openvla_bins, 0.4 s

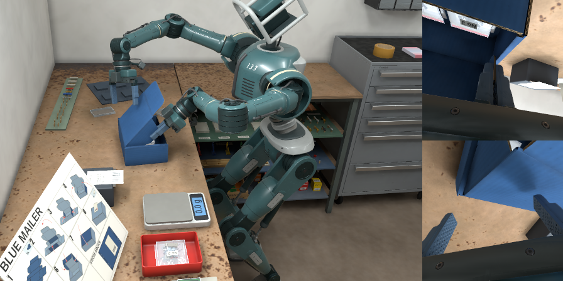R -331 -150 1728, 4 98 20, 78 10 -61, 110. L -206 -19 1618, -75 64 13, 32 53 -79, 2. Base. Camera 913, 6 -87 -50

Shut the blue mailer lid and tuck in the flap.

132 131 129 127 128 128 255 129 128 128 128 128 127 70 128 128 128
